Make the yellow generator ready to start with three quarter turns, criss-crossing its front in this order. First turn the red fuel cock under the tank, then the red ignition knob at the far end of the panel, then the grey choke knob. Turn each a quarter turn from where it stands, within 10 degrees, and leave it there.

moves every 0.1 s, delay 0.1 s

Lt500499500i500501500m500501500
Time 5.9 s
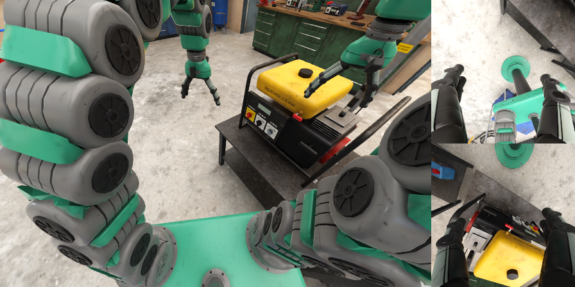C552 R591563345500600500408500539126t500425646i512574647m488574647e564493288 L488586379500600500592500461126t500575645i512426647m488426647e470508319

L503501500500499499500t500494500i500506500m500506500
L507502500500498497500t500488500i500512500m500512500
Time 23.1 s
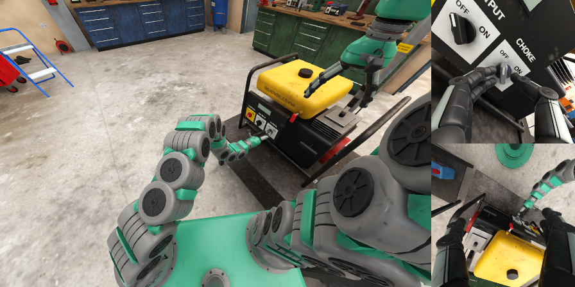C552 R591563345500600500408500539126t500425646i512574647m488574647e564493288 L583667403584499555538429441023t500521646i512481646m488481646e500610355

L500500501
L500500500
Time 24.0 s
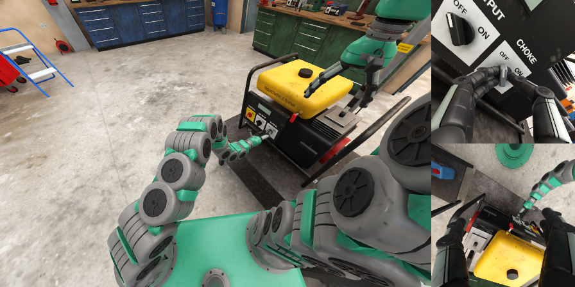C552 R591563345500600500408500539126t500425646i512574647m488574647e564493288 L584667404583499555539429441010t500514646i512487647m488487647e501610355

L501501500t500499500i500505500m500505500
Lt500488495i500508497m500508497
L502500501t500477487i500516492m500516492
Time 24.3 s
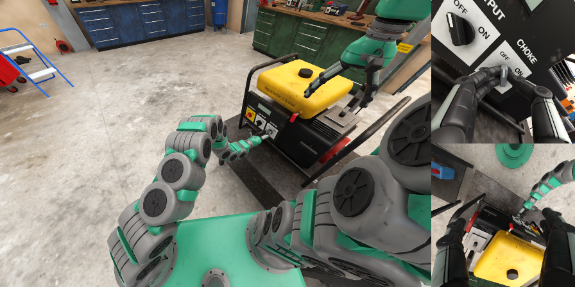C552 R591563345500600500408500539126t500425646i512574647m488574647e564493288 L584667404583499555539429441008t500514646i512489647m488489647e501610355

Lt500468480i500523487m500523487
L501500500501500501500
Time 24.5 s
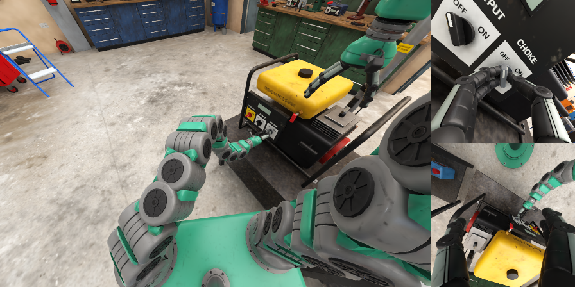C552 R591563345500600500408500539126t500425646i512574647m488574647e564493288 L584667404583500555539429441005t500512645i512489646m488489646e501610355

L501500500509500507500i500523488m500523488
L501500500520500514500t500470482
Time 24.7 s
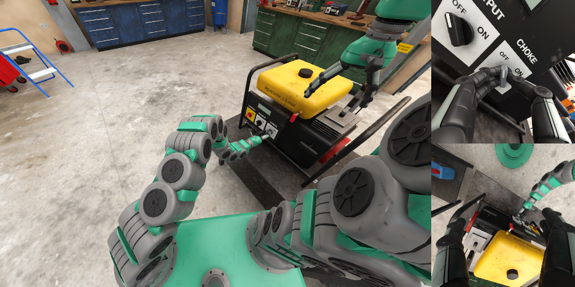C552 R591563345500600500408500539126t500425646i512574647m488574647e564493288 L584667404583500555542434438005t500512645i512489646m488489646e501609355

L501501500532500522500
L500501500541500527500
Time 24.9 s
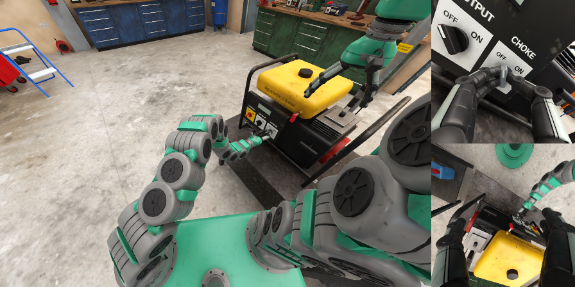C552 R591563345500600500408500539126t500425646i512574647m488574647e564493288 L584667404583500556550456425005t500512645i512489646m488489646e502609355

L500501500545500530500
L501501500546500531500
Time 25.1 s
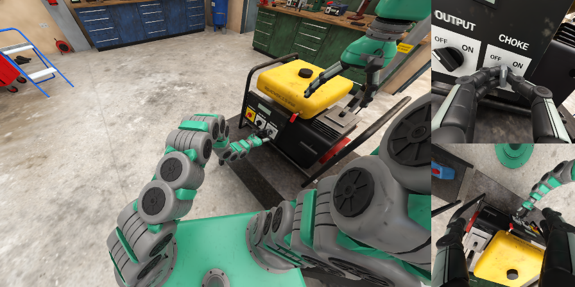C552 R591563345500600500408500539126t500425646i512574647m488574647e564493288 L584667404583500556556493417005t500512645i512489646m488489646e504609355

L501501500547500532500e505498500
L500501501545501531500
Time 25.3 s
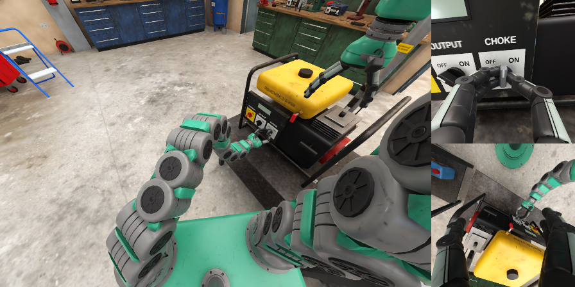C552 R591563345500600500408500539126t500425646i512574647m488574647e564493288 L584667404583499556553533422005t500512645i512489646m488489646e505608355

L500501501536500525500
L500501501526500518500
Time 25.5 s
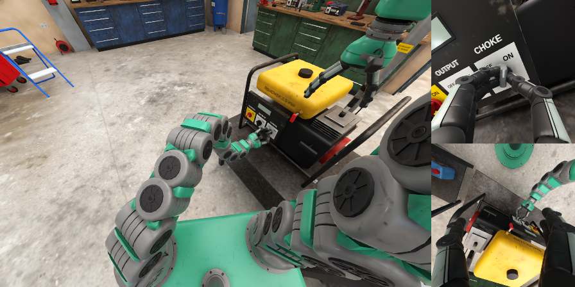C552 R591563345500600500408500539126t500425646i512574647m488574647e564493288 L584667404583500555544562435005t500512645i512489646m488489646e506608355

L500501501515500510500
hold
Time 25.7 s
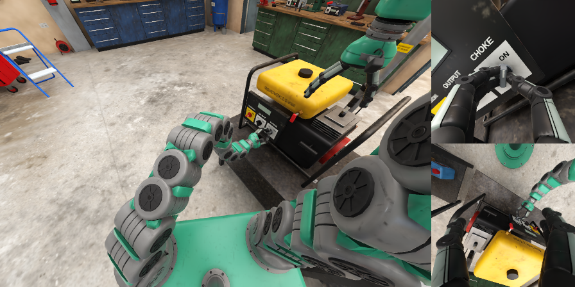C552 R591563345500600500408500539126t500425646i512574647m488574647e564493288 L584667404583500555538573443005t500512645i512489646m488489646e507608354

hold
hold
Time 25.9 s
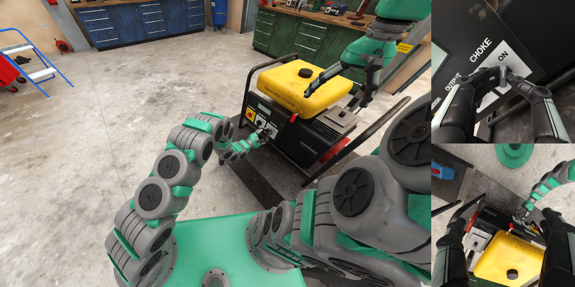C552 R591563345500600500408500539126t500425646i512574647m488574647e564493288 L584667404583499555538574444006t500512645i512488646m488489646e507608354

Lt500484493i500513495m500512495
L499501500t500499500i500501500m500501500
Lt500501500i500499500m500499500
L498500500t500501500i500499500m500499500
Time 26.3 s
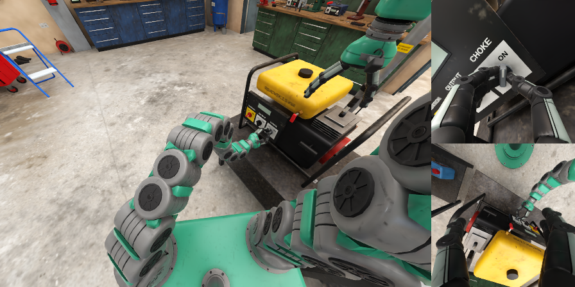C552 R591563345500600500408500539126t500425646i512574647m488574647e564493288 L584667404583500555538574444009t500513645i512487647m488487647e507608354

L495500498t500502499i500499499m500499499
L491500495t500502499i500498499m500498499
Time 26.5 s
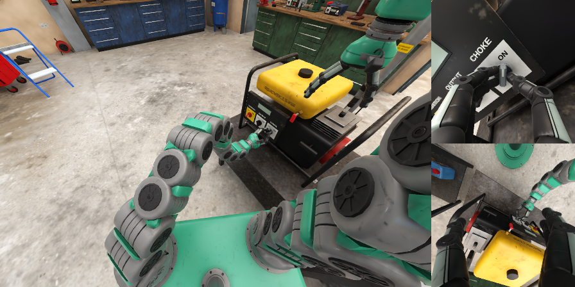C552 R591563345500600500408500539126t500425646i512574647m488574647e564493288 L583667403583500555538574444011t500515645i512486647m488487647e506608354

L485500489t500509500i500492500m500491500
L478500484t500514500i500487500m500486500
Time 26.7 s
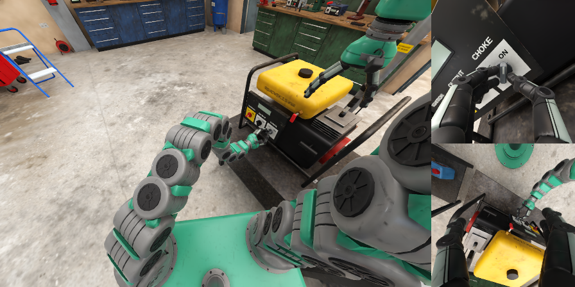C552 R591563345500600500408500539126t500425646i512574647m488574647e564493288 L580667401583500556538574444016t500517645i512484646m488484646e504607354

L470500480t500517500i500484500m500483500
L466499477t500512500i500488500
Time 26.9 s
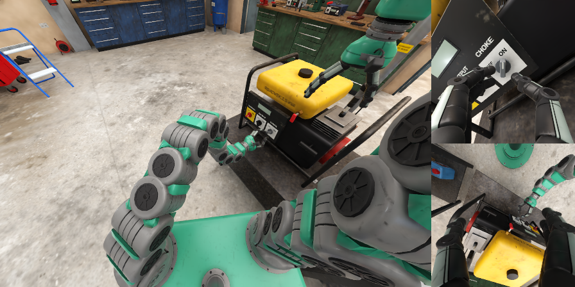C552 R591563345500600500408500539126t500425646i512574647m488574647e564493288 L574667397583500556538574444036t500528645i512474646m488474646e500606354

L467500478m500493500
L472500482
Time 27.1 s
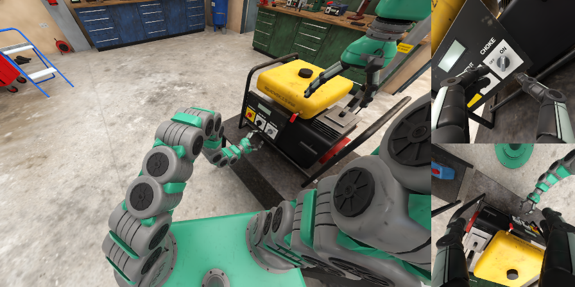C552 R591563345500600500408500539126t500425646i512574647m488574647e564493288 L567667393583500556538574444047t500533645i512469646m488468646e495605354

L481501487500501500500
L488501493
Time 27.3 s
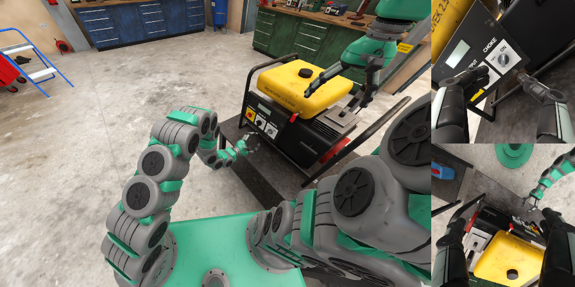C552 R591563345500600500408500539126t500425646i512574647m488574647e564493288 L562667389583500556537574444049t500534645i512468646m488468646e492605353

L494501497
hold
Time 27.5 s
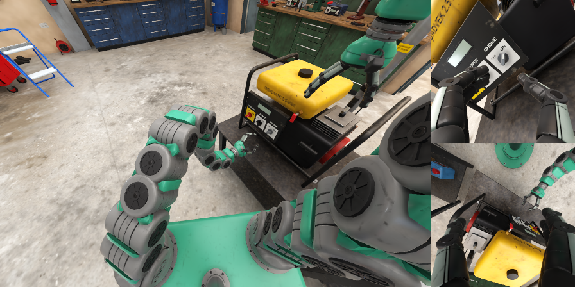C552 R591563345500600500408500539126t500425646i512574647m488574647e564493288 L561667389583500556537574444049t500534645i512468646m488468646e491605353

L500500499
hold
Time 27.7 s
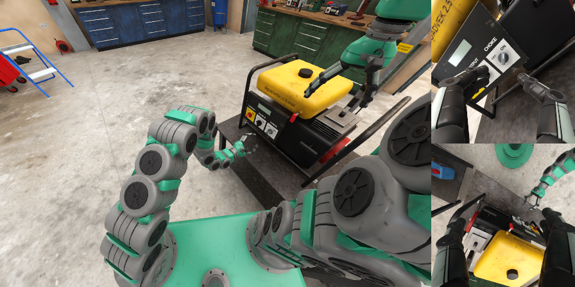C552 R591563345500600500408500539126t500425646i512574647m488574647e564493288 L561667389583500555537574444049t500534645i512468646m488468646e491605353

hold
hold
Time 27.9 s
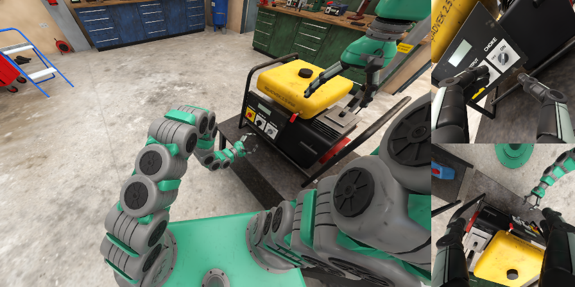C552 R591563345500600500408500539126t500425646i512574647m488574647e564493288 L561667389583500555537574444049t500534645i512468646m488468646e491605353

hold
hold
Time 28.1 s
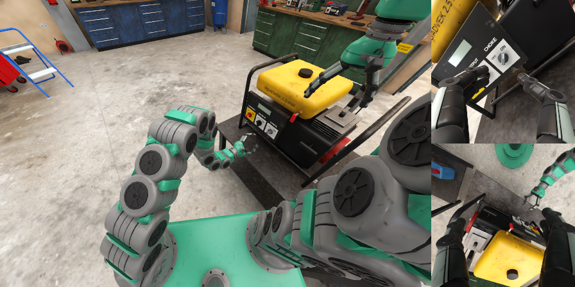C552 R591563345500600500408500539126t500425646i512574647m488574647e564493288 L561667389583500555537574444049t500534645i512468646m488468646e491605353

hold
hold
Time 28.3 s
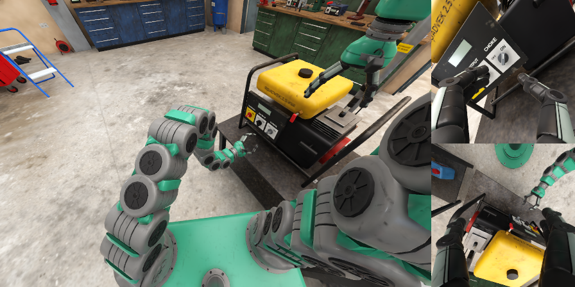C552 R591563345500600500408500539126t500425646i512574647m488574647e564493288 L561667389583500555537574444049t500534645i512468646m488468646e491605353

done
